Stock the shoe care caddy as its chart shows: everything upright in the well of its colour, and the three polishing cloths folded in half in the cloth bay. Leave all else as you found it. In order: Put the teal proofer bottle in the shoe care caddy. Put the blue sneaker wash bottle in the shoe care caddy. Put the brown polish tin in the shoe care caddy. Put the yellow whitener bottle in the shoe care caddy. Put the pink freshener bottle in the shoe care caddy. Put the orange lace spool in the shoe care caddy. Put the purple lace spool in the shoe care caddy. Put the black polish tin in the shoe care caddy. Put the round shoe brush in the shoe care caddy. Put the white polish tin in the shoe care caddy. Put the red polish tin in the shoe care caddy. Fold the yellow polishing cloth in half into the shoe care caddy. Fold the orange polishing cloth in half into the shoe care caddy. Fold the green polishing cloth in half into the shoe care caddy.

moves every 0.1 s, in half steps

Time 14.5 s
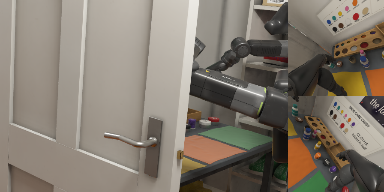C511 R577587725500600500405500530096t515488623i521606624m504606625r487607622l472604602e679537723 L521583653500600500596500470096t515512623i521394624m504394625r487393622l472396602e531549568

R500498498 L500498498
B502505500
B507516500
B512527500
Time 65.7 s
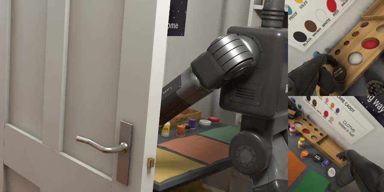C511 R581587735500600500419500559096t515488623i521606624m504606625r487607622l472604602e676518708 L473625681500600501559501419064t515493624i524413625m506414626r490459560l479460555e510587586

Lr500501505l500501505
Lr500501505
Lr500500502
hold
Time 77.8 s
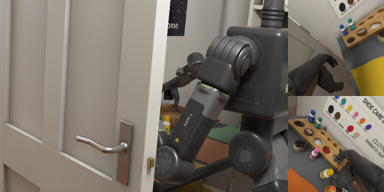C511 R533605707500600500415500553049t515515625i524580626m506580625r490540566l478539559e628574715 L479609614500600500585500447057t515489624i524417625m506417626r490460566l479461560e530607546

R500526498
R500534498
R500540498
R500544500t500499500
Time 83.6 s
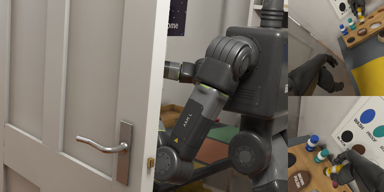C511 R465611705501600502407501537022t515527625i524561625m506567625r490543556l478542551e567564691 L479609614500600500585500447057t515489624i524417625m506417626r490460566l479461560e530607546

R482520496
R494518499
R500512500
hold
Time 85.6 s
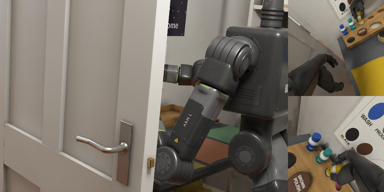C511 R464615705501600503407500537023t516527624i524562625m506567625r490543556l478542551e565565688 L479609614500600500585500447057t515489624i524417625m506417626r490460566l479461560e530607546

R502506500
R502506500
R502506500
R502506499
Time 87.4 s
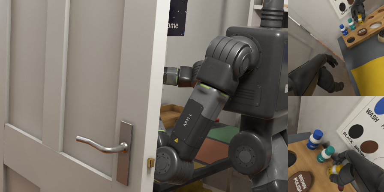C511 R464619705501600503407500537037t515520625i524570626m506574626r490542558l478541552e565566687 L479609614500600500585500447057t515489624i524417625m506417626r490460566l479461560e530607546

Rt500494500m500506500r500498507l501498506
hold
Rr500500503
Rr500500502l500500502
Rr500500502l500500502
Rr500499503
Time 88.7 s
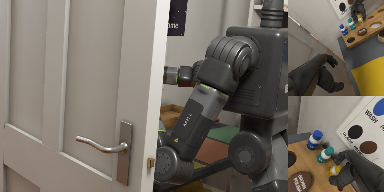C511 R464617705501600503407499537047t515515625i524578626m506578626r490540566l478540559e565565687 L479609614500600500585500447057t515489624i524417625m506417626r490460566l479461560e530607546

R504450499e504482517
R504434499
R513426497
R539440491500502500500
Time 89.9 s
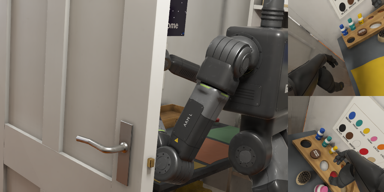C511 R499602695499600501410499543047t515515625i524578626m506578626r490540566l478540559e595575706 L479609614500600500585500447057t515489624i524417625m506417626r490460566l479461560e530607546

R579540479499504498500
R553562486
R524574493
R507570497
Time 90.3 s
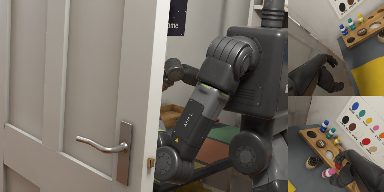C511 R510612692500600501411500545047t515515625i524578626m506578626r490540566l478540559e605581707 L479609614500600500585500447057t515489624i524417625m506417626r490460566l479461560e530607546

R500560498
R500540498
R500528498
R502514500
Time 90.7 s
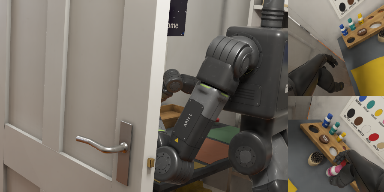C511 R510622692500600500411500545047t515515625i524578626m506578626r490540566l478540559e607584704 L479609614500600500585500447057t515489624i524417625m506417626r490460566l479461560e530607546

hold
hold
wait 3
R500498498
R499498498
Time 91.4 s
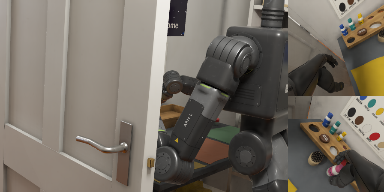C511 R510623692500600500411500545047t515515625i524578626m506578626r490540566l478540559e607585704 L479609614500600500585500447057t515489624i524417625m506417626r490460566l479461560e530607546

hold
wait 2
Rt500506500i500494500m500494500
hold
Ri500494500m500494500
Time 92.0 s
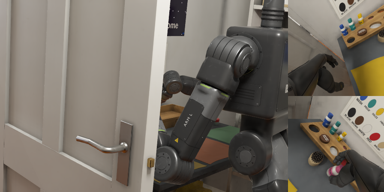C511 R510623692500600500411500545040t515519625i524574626m506574626r490540566l478540559e607585704 L479609614500600500585500447057t515489624i524417625m506417626r490460566l479461560e530607546

Rt500505500i500493500m500494500
Rt500505500i500494500m500494500
Rt500505500i500493500m500494500
Rt500506500i500493500m500494500
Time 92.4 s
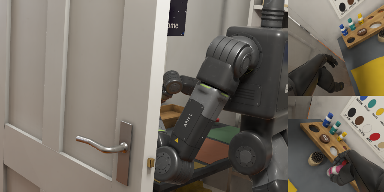C511 R510623692500600500411500545027t515524625i524566626m506567626r490540566l478540559e607585704 L479609614500600500585500447057t515489624i524417625m506417626r490460566l479461560e530607546

Rt500503500i500493500m500494500
Rt499501499i500493499m500499499
Ri500493499
Ri499494500
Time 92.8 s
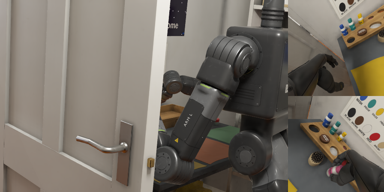C511 R510623692500600500411500545023t515524625i524559625m506565626r490540566l478540559e607585704 L479609614500600500585500447057t515489624i524417625m506417626r490460566l479461560e530607546

Rt501510498i499498499m500494498
Rt502515497i499498499m500492498r500500497l501500498
Rt502516497i499497498m500491498
Rr500500497l501501497
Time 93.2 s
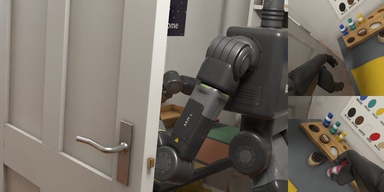C511 R510623692500600500411500545019t516527624i524558625m507565626r490540564l479540558e607585704 L479609614500600500585500447057t515489624i524417625m506417626r490460566l479461560e530607546

Ri499495498r500500497
Rt500513497r500500497l500500498
Rr500500497l500500498
hold
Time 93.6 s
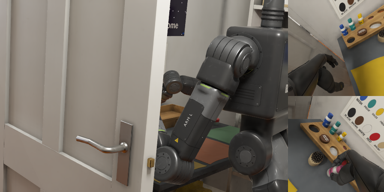C511 R510623692500600501411500545019t516527625i524557625m507565626r490540560l479540555e607585704 L479609614500600500585500447057t515489624i524417625m506417626r490460566l479461560e530607546

Ri499496499r500500497l500501498
R502492500e499492506
R502484500
R500472500m499491496r500501498l500501498
R500464500
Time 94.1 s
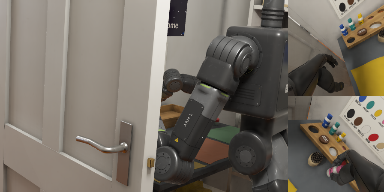C511 R510620692500600501411500545019t516527625i524557625m507565626r490540558l478541553e607583705 L479609614500600500585500447057t515489624i524417625m506417626r490460566l479461560e530607546

R493454503
R486450509r499502499l500500499
R466460521
R451474536500502500500
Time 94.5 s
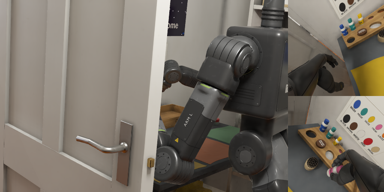C511 R507612694500600500411500545019t516527625i524557625m506565626r490542556l478542551e603580706 L479609614500600500585500447057t515489624i524417625m506417626r490460566l479461560e530607546

R436488545
R431494550
R429498551502500500500t500515496i499496498m500491496r500501500
R429498551t500517495i499495497m500490496
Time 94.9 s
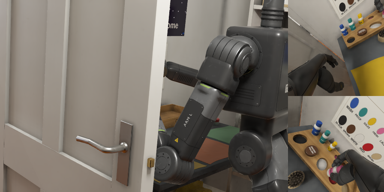C511 R494611703501600500411501545019t516527625i524557625m506565626r490542556l478542551e592576705 L479609614500600500585500447057t515489624i524417625m506417626r490460566l479461560e530607546

R431496548t500518495i499494498m500489496
R436498545503502503500e444468483
R443498540
R451500536
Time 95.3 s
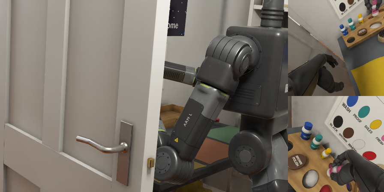C511 R481611712501600502411500546018t515527624i524556625m506565626r490543556l478542551e581570701 L479609614500600500585500447057t515489624i524417625m506417626r490460566l479461560e530607546

R463508526
R475518519
R488522509
R495516503
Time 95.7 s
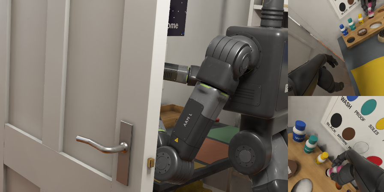C511 R475614717500600502411499546018t515527624i524556625m506565626r490543556l478542551e575568698 L479609614500600500585500447057t515489624i524417625m506417626r490460566l479461560e530607546

R500508500
hold
hold
hold
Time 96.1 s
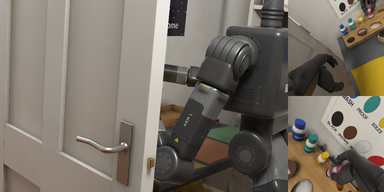C511 R475615717500600502411499546018t515527624i524556625m506565626r490543556l478542551e575568697 L479609614500600500585500447057t515489624i524417625m506417626r490460566l479461560e530607546

R502500499504500499500
R502502499506500499500
hold
R500500498
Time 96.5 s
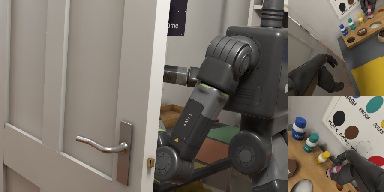C511 R475616717500600505411498546018t515527624i524556625m506565626r490543556l478542551e575568697 L479609614500600500585500447057t515489624i524417625m506417626r490460566l479461560e530607546

R502502499
R502504499
R502506500
R502506500
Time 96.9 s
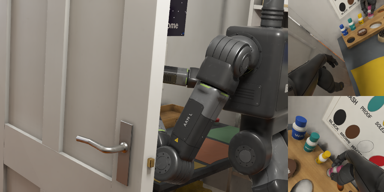C511 R475617717500600505411498546018t515527624i524556625m506565626r490543556l478542551e575569696 L479609614500600500585500447057t515489624i524417625m506417626r490460566l479461560e530607546

R502508499
R502508499
R502506500
R502506500
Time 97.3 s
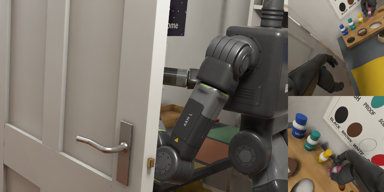C511 R475619717500600505411498546018t515527624i524556625m506565626r490543556l478542551e575569696 L479609614500600500585500447057t515489624i524417625m506417626r490460566l479461560e530607546

hold
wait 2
Rt501513497i499496499m500491497
Rt500505499i500499499m500497499
Rt500499500i500501500m500501500
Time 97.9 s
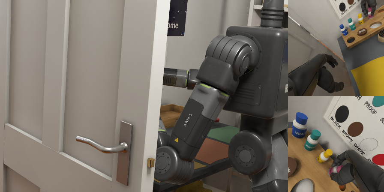C511 R475620717500600505411498546019t515527625i524557625m507565626r490543556l478542551e575570696 L479609614500600500585500447057t515489624i524417625m506417626r490460566l479461560e530607546

Rt500499500i500501500m500501500
Rt500498500i500502500m500502500
Rt500498500i500503500m500502500
Rt500495500i500508500m500505499r500499501l500499501
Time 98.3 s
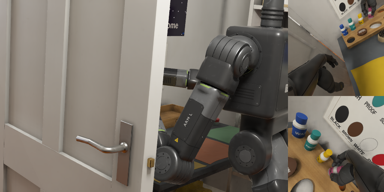C511 R475620717500600505411498546023t515525625i524559625m506568626r490543556l478542551e575570696 L479609614500600500585500447057t515489624i524417625m506417626r490460566l479461560e530607546

Rt500491500i500516500m500509499r500498504l500500503
Ri500516500r500499503l501498505
Rt500496500r500499507l500499503
Rr500499505l501498505
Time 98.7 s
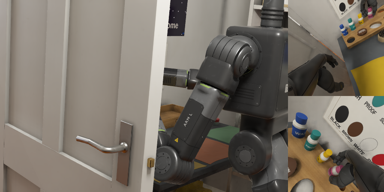C511 R475620717500600505411498546044t515517625i524575625m507576625r490541560l478540555e575570696 L479609614500600500585500447057t515489624i524417625m506417626r490460566l479461560e530607546

Rr500499505
Rr500500502l501499503
Rr500500502l500500502
hold
hold
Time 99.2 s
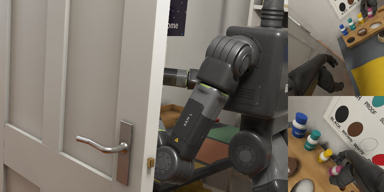C511 R475620717500600505411498546045t515517625i524577625m507577625r490540566l478539560e575570696 L479609614500600500585500447057t515489624i524417625m506417626r490460566l479461560e530607546

R502490499t500495500i500505500m500505500
R500482498
R500466500t500496500
R502454500
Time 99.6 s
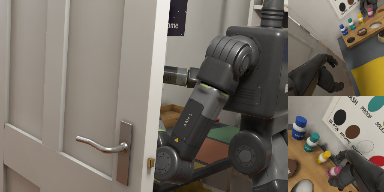C511 R475616717500600505411498546054t515513625i524581625m507581625r490540566l478539560e575569696 L479609614500600500585500447057t515489624i524417625m506417626r490460566l479461560e530607546

R504440499
R513436499
R537446498500504500500
R566466497498506500500e557510544
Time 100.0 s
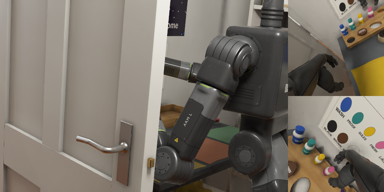C511 R479605716500600505412498547054t515512625i524582625m507582625r490540566l478539560e577567700 L479609614500600500585500447057t515489624i524417625m506417626r490460566l479461560e530607546

R589490498498508500500
R597500498498506500500
R599508496496506499500
R597508496496506499500
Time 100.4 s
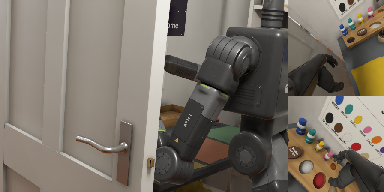C511 R497605716500600504414498551054t515512625i524582625m507582625r490540566l478539560e593572708 L479609614500600500585500447057t515489624i524417625m506417626r490460566l479461560e530608546

R597508496496508499500
R597508496498508500500
R598508494498508500500
R597508496499506498500
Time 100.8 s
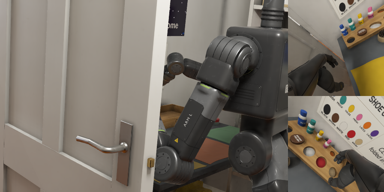C511 R515607715500600503417498556054t515512625i524582625m507582625r490540566l478539560e611575712 L479609614500600500585500447057t515489624i524417625m506417626r490460566l479461560e530608546

R597508496496506499500
R597508496496506499500e593488516
R596508494498508500500
R596508496499508498500
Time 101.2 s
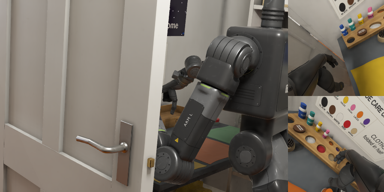C511 R534608714500600502420499559054t515512625i524582625m507582625r490540566l478539560e629574715 L479609614500600500585500447057t515489624i524417625m506417626r490460566l479461560e530607546

R592514495498508500500
R585524497496506499500
R560542498498504500500
R535558498
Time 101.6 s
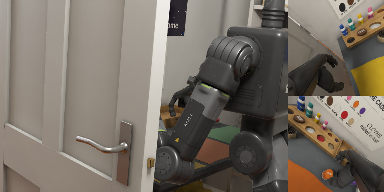C511 R549614713500600500422500562054t515512625i524582625m507582625r490540566l478539560e645570715 L480609614500600500585500447057t515489624i524417625m506417626r490460566l479461560e530607546

R513562497
R502552499
R498536500
R498526500
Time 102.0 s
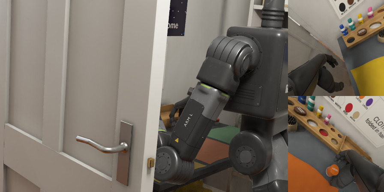C511 R550624713500600500422500562054t515512625i524582625m507582625r490540566l478539560e647573713 L479609614500600500585500447057t515489624i524417625m506417626r490460566l479461560e530607546

hold
R500504498
hold
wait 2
Rt500506500i499495500m500495500
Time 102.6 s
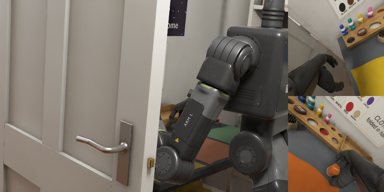C511 R550625713500600500422500562054t515512625i524582625m507582625r490540566l478539560e647573712 L480609614500600500585500447057t515489624i524417625m506417626r490460566l479461560e530607546

hold
Rt500506500i500495500m500495500
Rt500505500i500495500m500495500
Rt500504500i500496500m500495500
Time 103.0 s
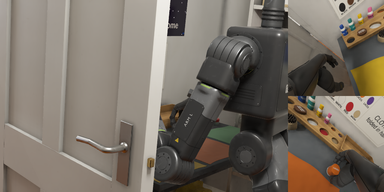C511 R550625713500600500422500562042t515519625i524576625m507576625r490540566l478539560e647573712 L480609614500600500585500447057t515489624i524417625m506417626r490460566l479461560e530607546

Rt500504500i500495500m500495500
Rt500505500i500496500m500495500
Rt500505500i500496500m500495500
Rt500505500i500496500m500495500
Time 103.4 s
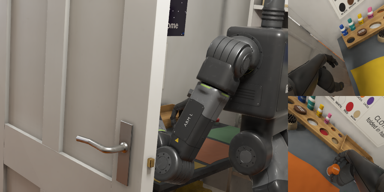C511 R550625713500600500422500562031t515524625i524570625m507570625r490540566l478539560e647573712 L480609614500600500585500447057t515489624i524417625m506417626r490460566l479461560e530607546

Rt500500499i500496500m500499500
Ri500496500
Ri500495500
Rt500506499i500499500m500497499
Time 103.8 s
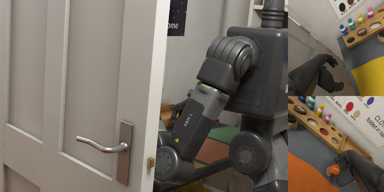C511 R550625713500600500422500562030t515522624i524567625m507569626r490540566l478539560e647573712 L480609614500600500585500447057t515489624i524417625m506417626r490460566l479461560e530607546

Rt501513498i499498499m500494498r500500498l501500498
Rr500500497
Rt501512498i499496499m499494498l501501497
Rt501512498i499494499m499493498r500500497l501500497
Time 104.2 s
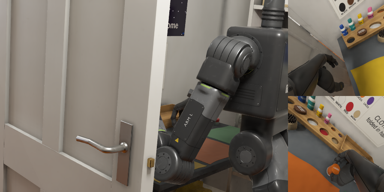C511 R550625713500600500422500562027t515525624i523568625m506568625r490540564l479539558e647573712 L480609614500600500585500447057t515489624i524417625m506417626r490460566l479461560e530607546

Rr500500497
Rt501513497l500500498
Rr500500497l500500498
Ri500494498l500500498
Rm500492497r500501497l500501498
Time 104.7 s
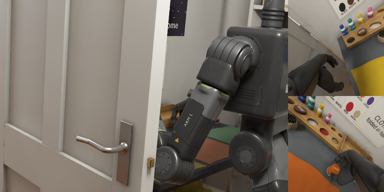C511 R550625713500600500422500562027t515526624i524567625m506568625r490540559l479539554e647573712 L480609614500600500585500447057t515489624i524417625m506417626r490460566l479461560e530607546

Rt501514496r500501497l500501498
R498498500
Rt500515496r500501498l500501498
hold
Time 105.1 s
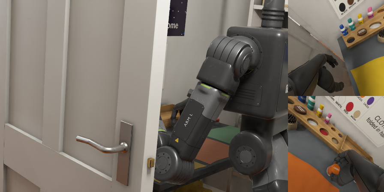C511 R550625713500600500422500562027t515526624i524567625m506568625r490541557l478541551e647573712 L480609614500600500585500447057t515489624i524417625m506417626r490460566l479461560e530607546

R499500498i499494498r499501499l500501499
hold
Rt501516496i499493498m500491497r499502499
R500496500
